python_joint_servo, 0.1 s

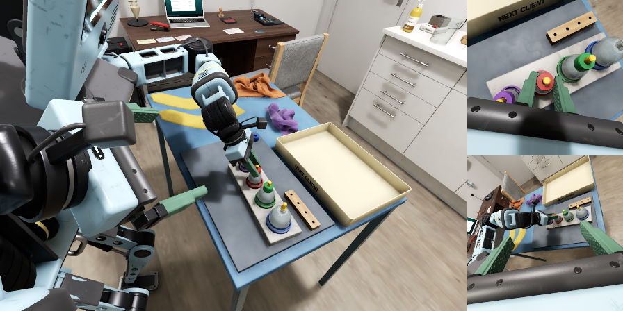R joints 121 57 -19 142 -73 88 74, 316 -166 420, 58 64 -50, 49 -77 -41, 110. L joints 120 39 -95 125 -126 74 72, 512 93 97, 54 -19 -82, -34 -94 0, 27. Torso joints 362. Base. Camera 356 -393 638, 12 70 -70, 99 -11 7
right.servo_j([2.111, 0.988, -0.333, 2.480, -1.271, 1.528, 1.297])
right.gripper.move(0.110)
left.servo_j([2.094, 0.675, -1.650, 2.177, -2.199, 1.286, 1.257])
left.gripper.move(0.027)
torso.move(0.362)
base.move(0.000, 0.000, 0.000)

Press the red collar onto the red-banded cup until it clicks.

right.servo_j([2.114, 0.987, -0.333, 2.479, -1.270, 1.529, 1.297])
left.servo_j([2.095, 0.675, -1.646, 2.175, -2.187, 1.288, 1.253])
left.gripper.move(0.045)
